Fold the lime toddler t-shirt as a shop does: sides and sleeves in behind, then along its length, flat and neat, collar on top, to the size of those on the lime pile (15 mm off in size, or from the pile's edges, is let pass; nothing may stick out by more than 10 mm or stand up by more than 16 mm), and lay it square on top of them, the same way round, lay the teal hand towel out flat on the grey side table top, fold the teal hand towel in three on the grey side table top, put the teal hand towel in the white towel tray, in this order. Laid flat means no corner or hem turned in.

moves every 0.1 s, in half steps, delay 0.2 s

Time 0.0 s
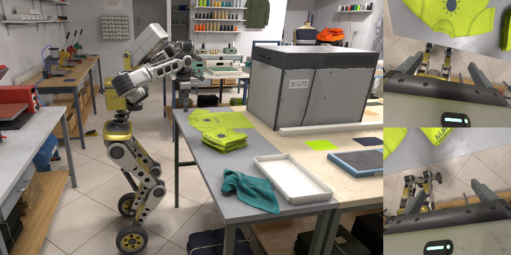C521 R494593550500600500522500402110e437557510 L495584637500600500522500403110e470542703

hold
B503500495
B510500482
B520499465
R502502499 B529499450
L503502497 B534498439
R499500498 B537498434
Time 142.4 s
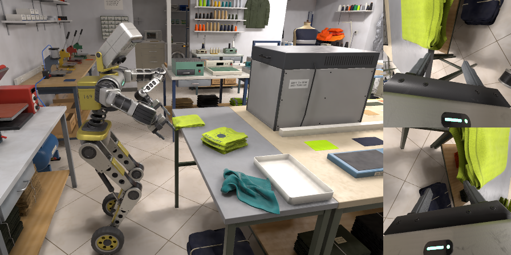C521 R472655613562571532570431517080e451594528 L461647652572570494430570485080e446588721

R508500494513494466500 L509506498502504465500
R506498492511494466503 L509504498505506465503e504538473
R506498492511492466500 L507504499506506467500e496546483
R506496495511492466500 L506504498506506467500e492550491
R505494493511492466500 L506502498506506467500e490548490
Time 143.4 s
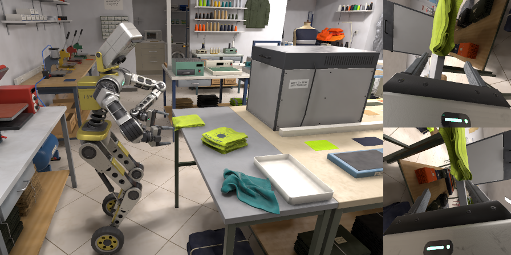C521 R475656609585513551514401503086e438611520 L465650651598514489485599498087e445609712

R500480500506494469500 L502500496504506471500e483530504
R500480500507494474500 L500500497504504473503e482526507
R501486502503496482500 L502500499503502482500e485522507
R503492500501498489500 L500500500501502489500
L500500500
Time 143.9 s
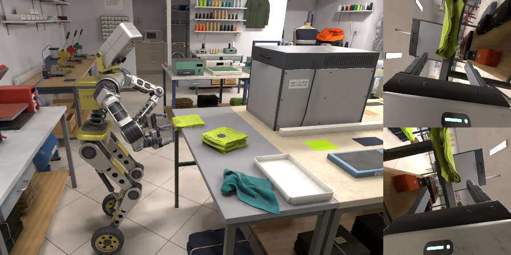C521 R475651609582487556487401497090e438614521 L466650650598487484514599504090e441618713

R500498500502500499500
hold
hold
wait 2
R504498502 L506500498e492504509
R509498505 L513498497e489504514
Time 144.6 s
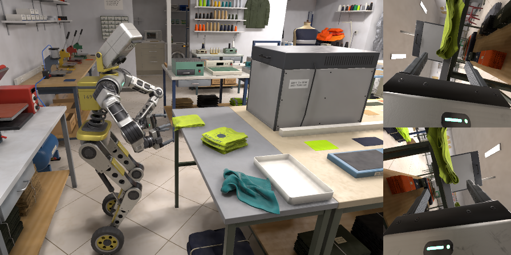C521 R475650609581484557483402496090e438614522 L466650650597484484517599503090e440620713

R517496512498500501500 L522496498501500502500e488502517
R524494517 L527494496e488502520
R525494518500500503500 L529494494500500503500e487504519
R527494517 L530494496e485506517
R527494517500500503500 L530494496500500503500e487506516
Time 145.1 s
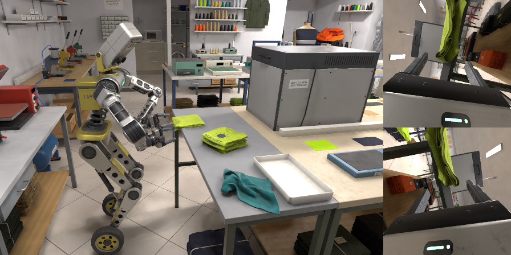C521 R480649613581485557484401497090e440614524 L472649649598485484515599504090e437621717

R524494517498500504500 L529494494e486508514
R519496513 L522496495e488508510
R512498508 L516498497e492504506
Le495504504
R501498502 L502498499
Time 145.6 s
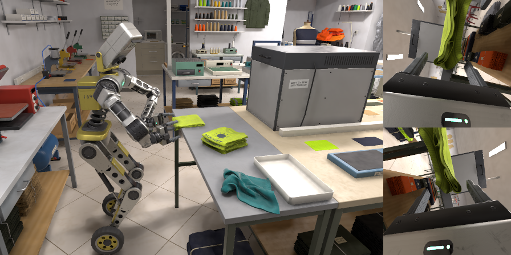C521 R486648616581487557486401497090e443613526 L479648648598487484514599504090e433623720

hold
hold
R500500500500500500493 L500498500500500503493
R500498500500500503485 L500496500500500503485
R500496500 L500496500498500501500
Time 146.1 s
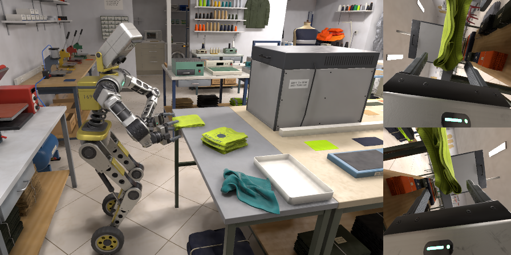C521 R486647617581487557486401497090e443613526 L479648647598487484514599504090e433623721

R500496500500500500493 L500498500498500501493
R500498500500500500500 L500498500
R500498500500500503492 L501496502500500503492
R500496500
R500496500500500503492 L498496501498500501492
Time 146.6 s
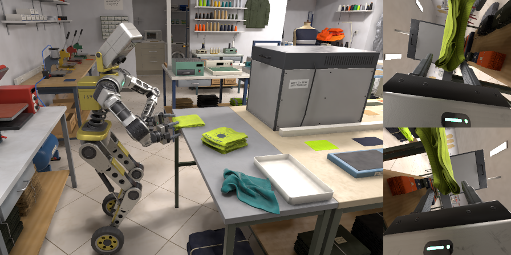C521 R486647617582489557488401497060e443612526 L479646648598489484512599503060e433622721

hold
R500498500500500500493 L500498500500500503493
R500498500500500500500 L502498499
R500498500500500503491 L500496500500500500490
R500498500 L500498500500500500500
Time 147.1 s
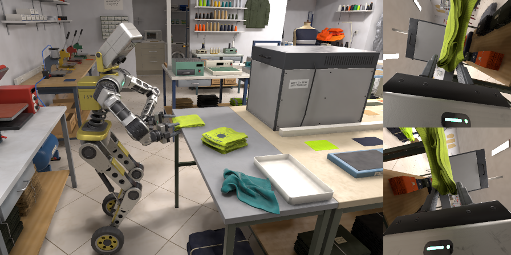C521 R486646617582490557489401498045e443612525 L479646648598491484510599502045e433622722

R500496500500500500490 L501498502500500503490
R500498500500500500500
R501498502500500500490 L500498500500500500491
hold
R500498500498500501492 L502498499500500500492
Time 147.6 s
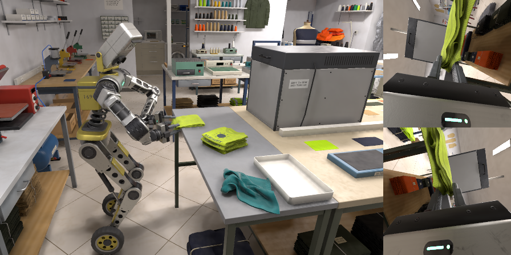C521 R486645617582491557491400498016e443611525 L479645648598492484509600502016e433621722

hold
R502500499501500502500 L500500500498500501500
L500500500
hold
R500500500
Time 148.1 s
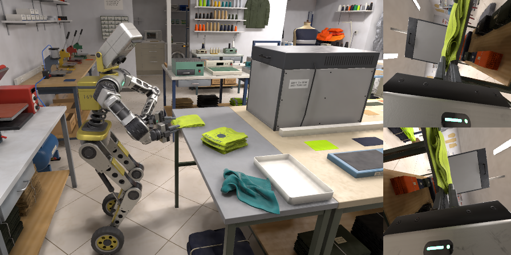C521 R486645617582491557491400498008e443611525 L479645648598492484508600501009e433621722

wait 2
R500498500500500503500 L500498500500500503500
R500496500498500504500 L500496500499500506500
R500490500498500507500 L500492500499500508500
R501486502496500511500 L500488500498500510500
R503482500496500514500 L501482502497500513500
R502480499497500515500 L501478502497500515500
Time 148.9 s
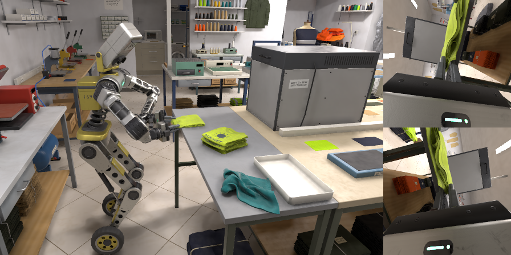C521 R486644617582495557495400498008e443610524 L479644648599496484505600501009e433620723

R500478500497500518500 L500476500497500518500e509474511
R501474502495500519500 L502474499497500518500
R507470502493500523500 L507472502496500524500
R510468502493500529500e509444492 L510468502493500529500
R513464503492500532500e510438497 L514464504492500532500
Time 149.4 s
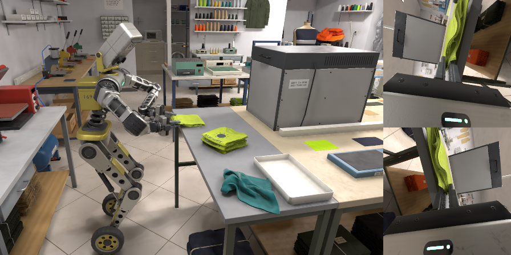C521 R487638617582510557510401502008e442603520 L480638648598510484490599498009e435615726

R517464505492500532500 L517462505492500532500
R517462505494500533500 L518460503492500532500
R517460505494500533500 L518460503494500533500
R517460505491502533500 L517460505494500533500
R514462504491502533500 L514462504492500532500
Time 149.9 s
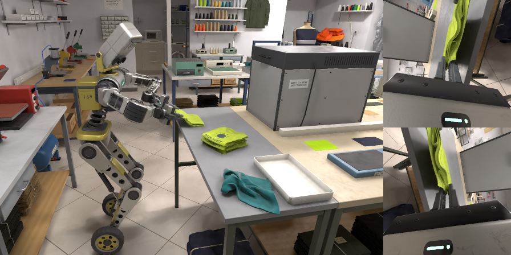C521 R491627618574539555541409509008e444583519 L484627649590539482459591491009e437601731

R511464504494500533500 L511464504492500532500e504446507
R510462502494500533500 L508462504492500532500e502448506
R510460502492500532500 L508460504492498532500
R510462502492500532500e496432524 L505462503492498532500
R508462501494500533500 L507462502494500533500
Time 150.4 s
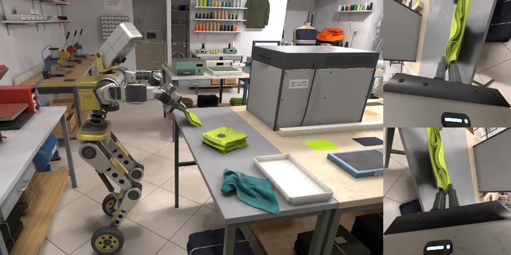C521 R494617619560561552563424515008e445567522 L487617650577560479436576486009e437590733

R507460502494500533500 L507460502494500533500
R505462503492500532500 L504460502492500532500
R504464505492498532500 L503464503492500532500
R501464504494498533500 L503464503494498531500
R500466503492500532500 L501466502493498529500
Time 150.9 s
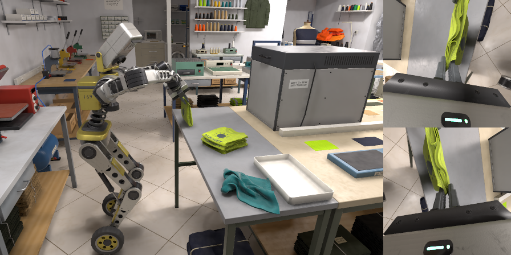C521 R497606620540579547583447519008e445554529 L489606650556579475417552481009e439581731

R494466502493498526500 L494466499493498523500
R487468503495498519500e505482522 L487468500495498519500
R477468501497498518500 L476466499495498517500
R470468498495498517500 L467468498495498517500
R465470498495498517500 L461470496497498518500
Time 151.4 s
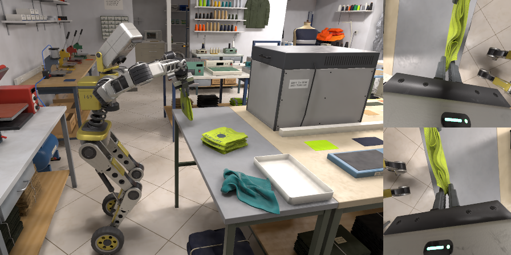C521 R496597621517589542593471523008e449551536 L488597651535589470407529477008e441576728

R459472497495498517500 L456472497497498518500
R456474497495498517500 L453476497495498517500
R455478495495498517500 L453478497496498514500
R455482495497498513500e489488496 L453482497497498513500
R455484495499498508500e484486490 L452484495499498508500
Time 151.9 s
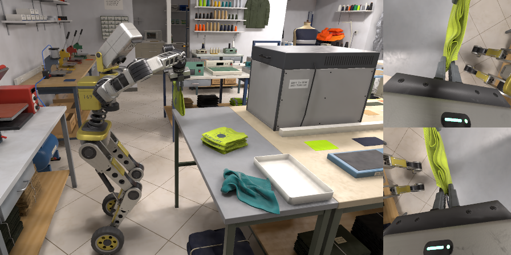C521 R486588620502592539596487526008e448548537 L477589650521592467404513474008e441572727

R452486495499498506500 L448486493498498507500
R448486493497498505500 L445486493498498507500
R445488493498498507500 L442488493499498506500e491482505
R442488493499498506500 L441488491498498504500
R445492493498498504500 L444492491498498504500
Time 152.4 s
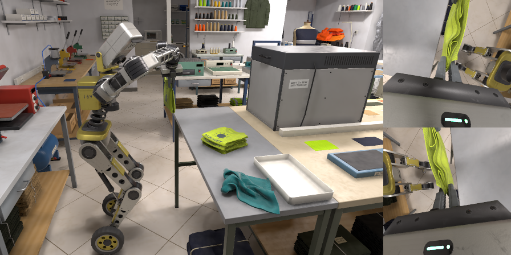C521 R473584619494593537596495528008e444545535 L464584649514593465404504472008e440569728

R451494494498498504500e483492488 L449494495499500506500
R466496497498500504500 L465496498499500506500
R477498498500500503500 L479498496
L490500498
hold
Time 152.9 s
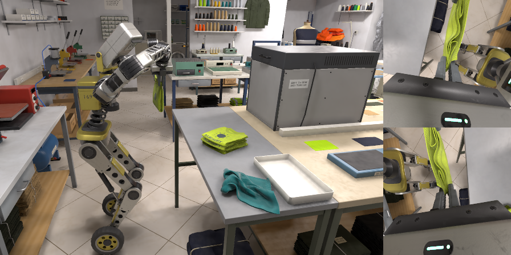C521 R459582617490593535596500529008e440544531 L450582647511593465404500471008e438566729

hold
hold
hold
hold
L503500500
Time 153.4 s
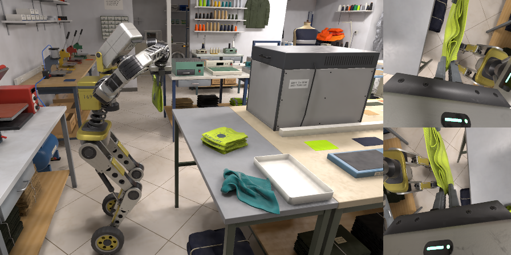C521 R458582617489593535596500529008e439544531 L448582647511593465404500471008e438565729

hold
hold
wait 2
B501500498
B501500492
B502500484
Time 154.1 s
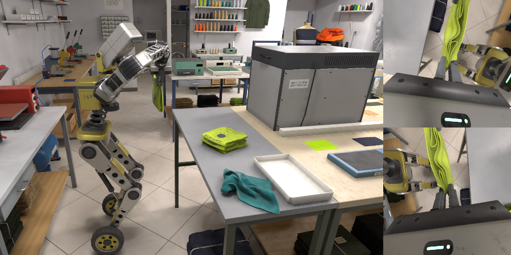C521 R458582617489593535596500529008e439544531 L449582647511593465404500471008e438565729

B503500475
B504500467
R502500499 B505500459
L499500498 B506500451
B507499444
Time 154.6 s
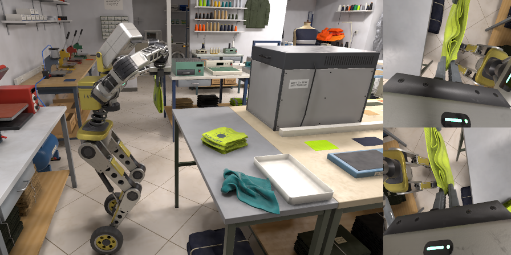C521 R458582611492593536597500522008e434544526 L451582641508593464402500478008e446565724

B507499438
B508500433
B508500429
R500500500 B509499425
R499500498 L500500497 B509499421
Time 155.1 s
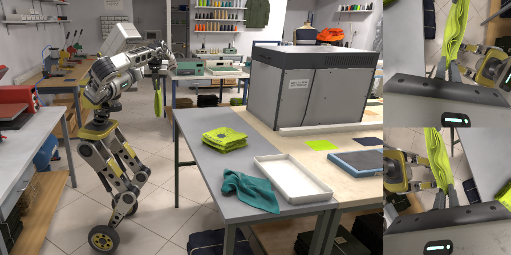C521 R457582593500593537600500501008e414544516 L456582624500593463400500500008e469565706

B509499419
B510499419
B510500419
B509500419
B509499420
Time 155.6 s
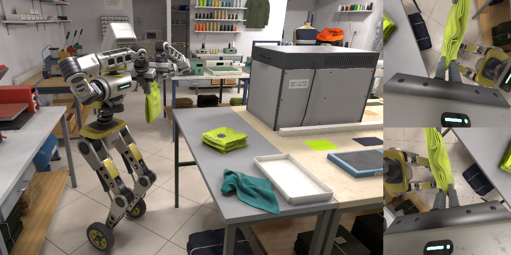C521 R446582568512593535595500468008e378544509 L456582598488593465405500532008e497565667

B509499423
B509499426
B508500431
B508500436
B507500442
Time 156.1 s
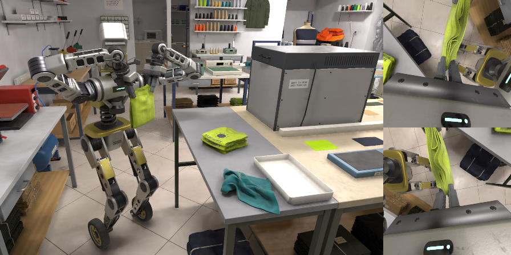C521 R432582551521593531583500444008e354544512 L450582577479593470417500556008e507565637

L501500502 B506499448
B505499455
B504500463
B503500471
B503500479
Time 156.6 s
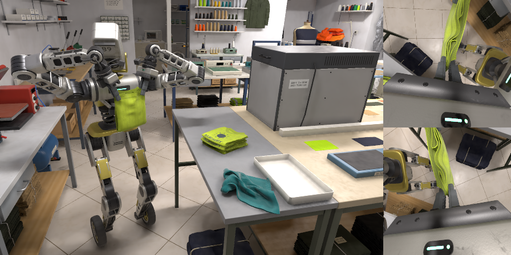C521 R418582541527593526569500428008e333544519 L441582563473593475431500572008e510565609

B502500488
R503500500 L503500500 B502500496
B510500500
B524500500
B540500499
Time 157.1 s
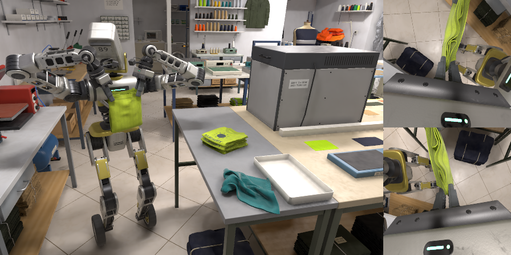C521 R414582538528593524564500423008e327544522 L438582558472593477436500577008e510566600

B551500499
L500500497 B557500500
B558500500
B554500499
B546500499
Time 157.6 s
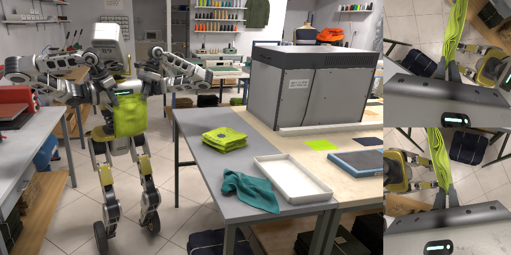C521 R426582516528593524564500423008e341544498 L450582537472593476436500577008e523565576

B535500500
B520500500
R498498504500500500500
B500500500
hold
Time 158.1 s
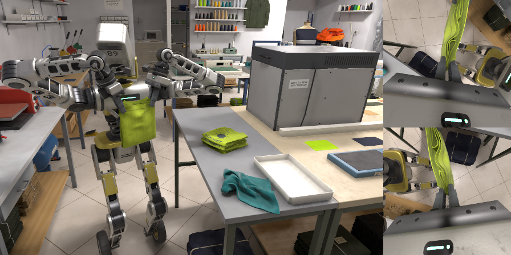C521 R436582499528593524564501423008e349544484 L460582519471593477436500577008e531565561

B502500500
B504500500
B506500500
B506500500
B506500500
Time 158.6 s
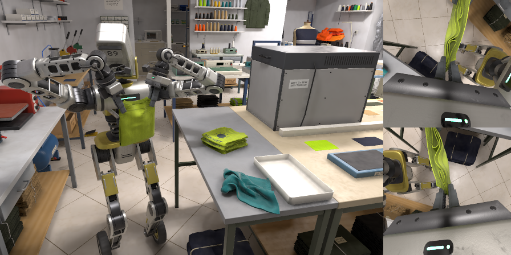C521 R436582499528593524564500423008e349544483 L460582519472593477436500577008e532565560

B507500500
B508500500
R500500497 B508500500
B509500500
B509500500
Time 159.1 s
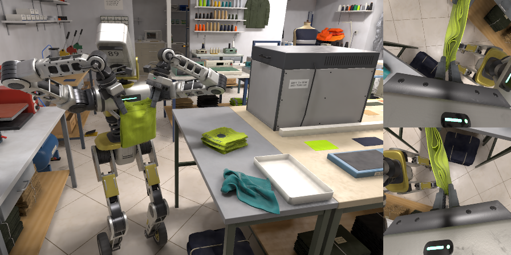C521 R438582495528593524564500423008e351544479 L462582515472593477436500577008e534565557

B510500500
B510500500
B510500499
B510500499
B511500500
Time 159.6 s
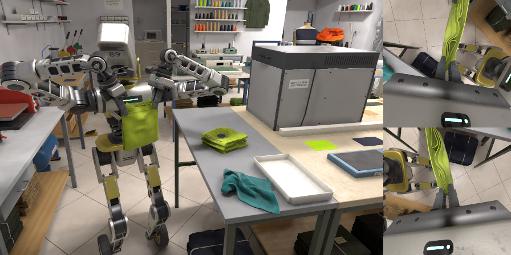C521 R440582491528593524564500423008e353544475 L464582511472593477436500577008e536565553

B511500500
B511500500
B511500500
B510500500
B510500500
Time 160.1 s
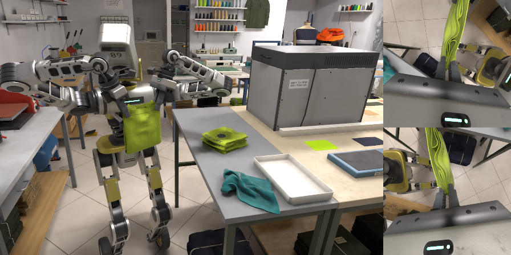C521 R443582485528593524564500423008e357544469 L467582506472593477436500577008e539565547

B510500500
B509500500
B508500500
B508500500
B508500500
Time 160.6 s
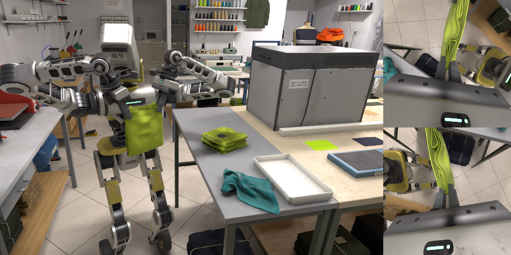C521 R446582481528593524564500423008e359544465 L470582501471593477436500577008e542565542

B507500500
B506500500
B505500500
B505500500
B504500500
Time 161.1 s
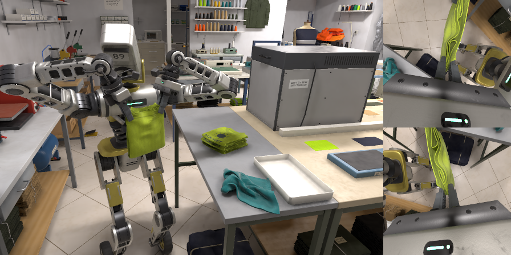C521 R447582478528593524564500423008e361544462 L471582498472593477436500577008e543565539

B503500500
hold
hold
hold
hold
